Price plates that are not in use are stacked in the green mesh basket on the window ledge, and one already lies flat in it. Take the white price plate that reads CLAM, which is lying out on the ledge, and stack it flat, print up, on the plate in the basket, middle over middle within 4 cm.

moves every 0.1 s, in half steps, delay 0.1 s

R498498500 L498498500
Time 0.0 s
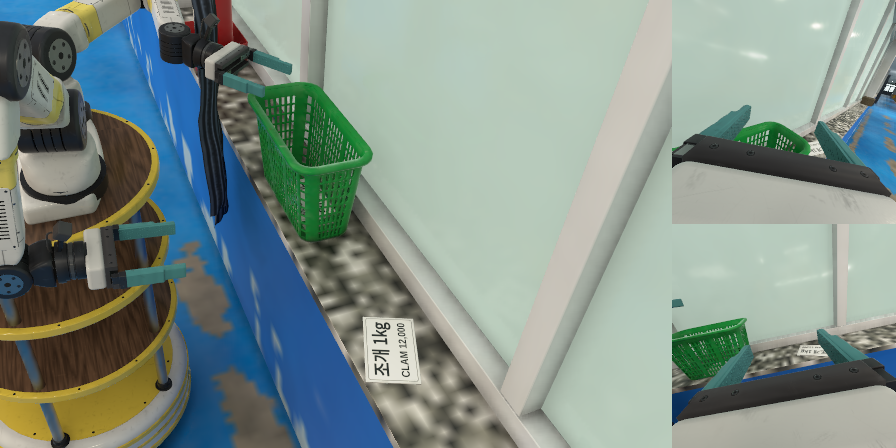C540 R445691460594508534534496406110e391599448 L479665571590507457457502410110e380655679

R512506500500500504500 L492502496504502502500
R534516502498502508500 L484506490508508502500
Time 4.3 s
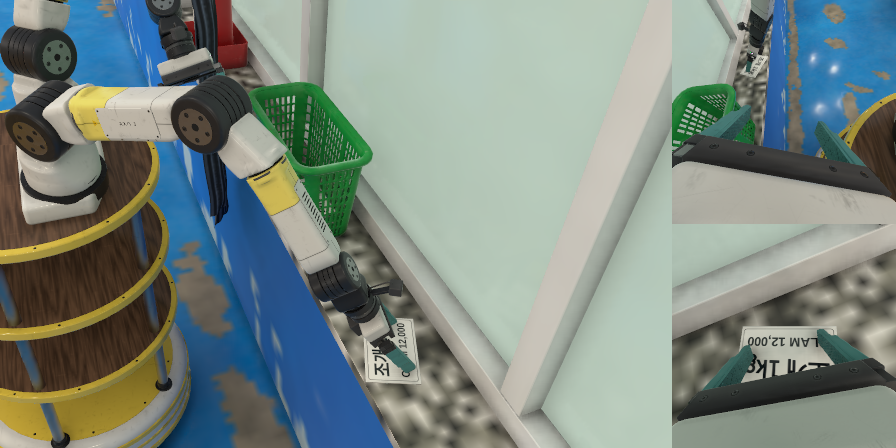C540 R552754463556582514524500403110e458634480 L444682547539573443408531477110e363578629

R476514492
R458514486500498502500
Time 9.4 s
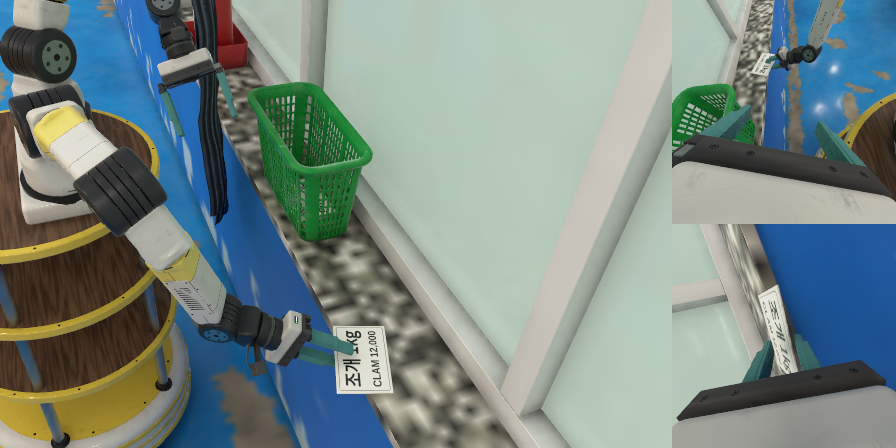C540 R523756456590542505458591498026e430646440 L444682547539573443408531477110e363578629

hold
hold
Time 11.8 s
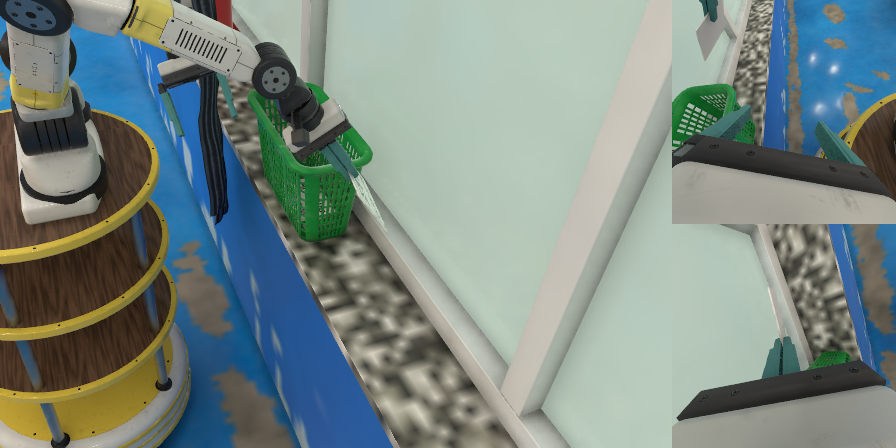C540 R520673501554583513420556479002e403583474 L444682547539573443408531477110e363578629

R473480606496492510500
R473484606498492510500
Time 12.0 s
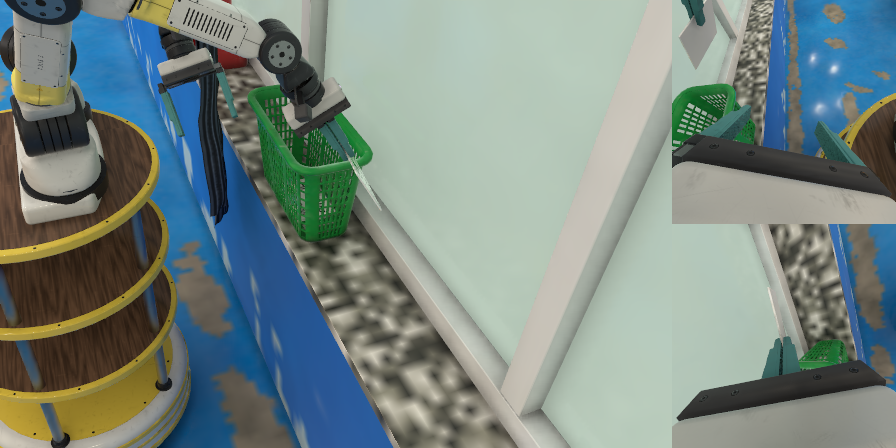C540 R518670513550585514418552476002e404580479 L444682547539573443408531477110e363578629

R473486606498492510500
R471486606498492510500
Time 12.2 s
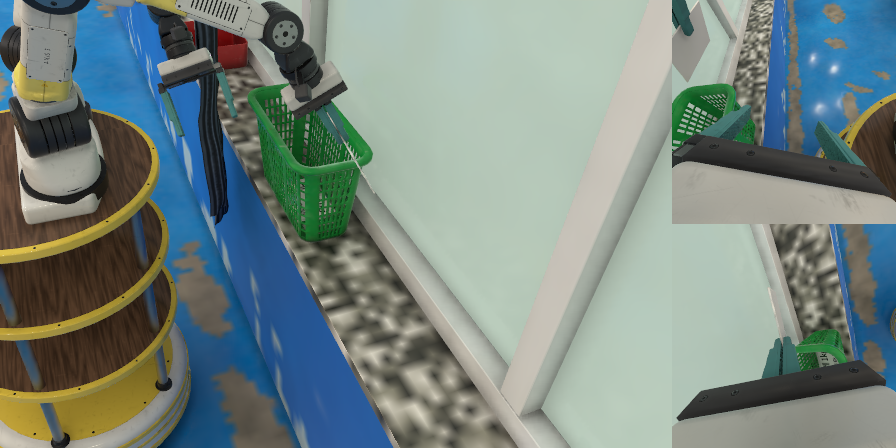C540 R515668525546587514417549473002e406579484 L444682548539573443408531477110e363578629

R471486606498490510500
R471490606498492510500e544512522
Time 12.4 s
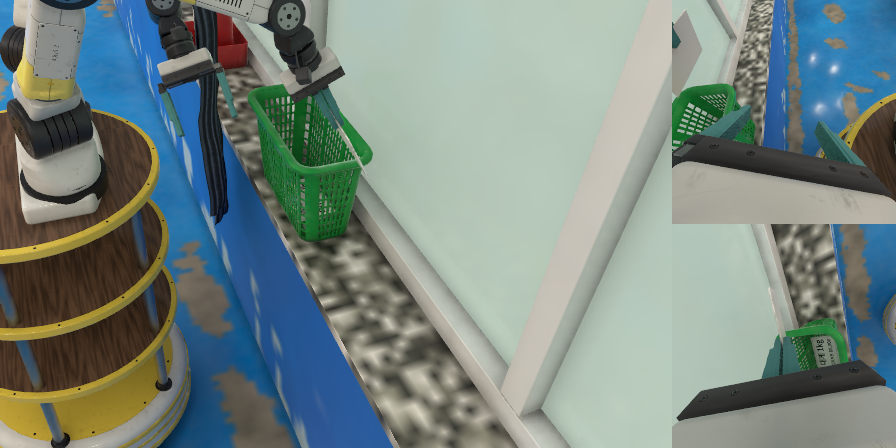C540 R512667536543589514416545470002e408579488 L444682548539573443408531477110e363578629

R471492608498494510500e550516524
R471496606496494510500
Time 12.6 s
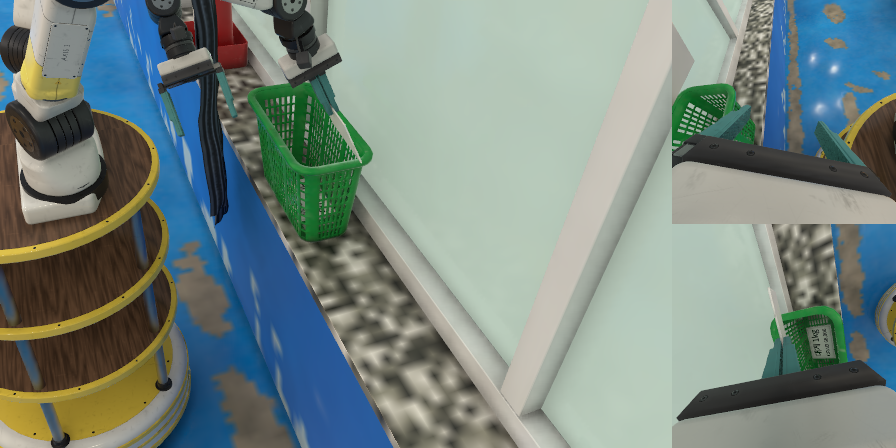C540 R509666548539591515415541467002e412580490 L444682548539573443408531477110e363578629

R471502606496494512500
R471510606496496512500
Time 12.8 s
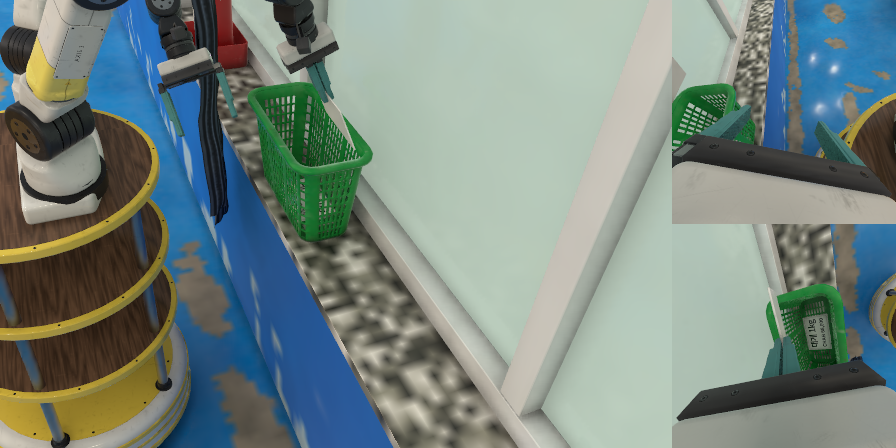C540 R506666559535593514414537464002e418581494 L444682548539573443408532477110e363578629

R471514600494498512500
R476512582496500512500
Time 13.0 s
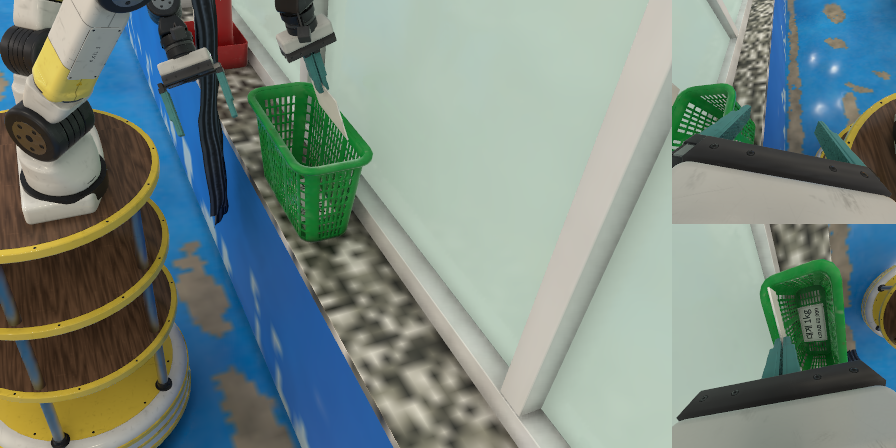C540 R504667571530595513413532462002e425584499 L444682548539573443408532477110e363578629

R480510562498500510500
R486508540
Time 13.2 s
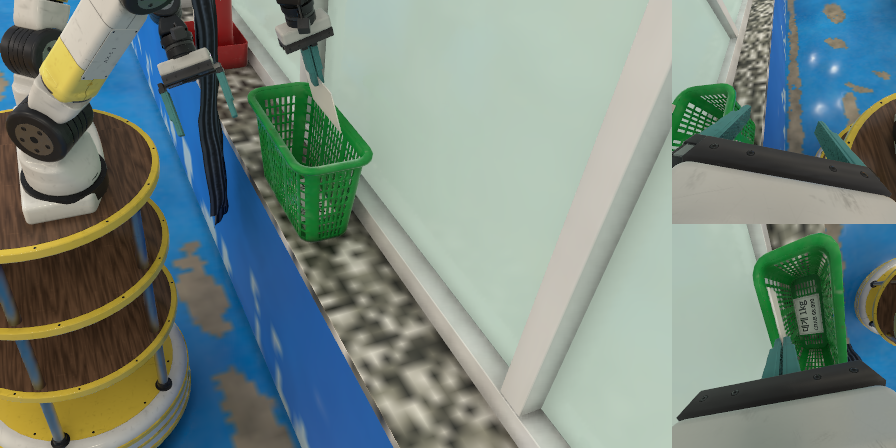C540 R501668579526596511412528461002e431587505 L444682548539573443408532477110e363578629

R492504522498500502500
R496500508
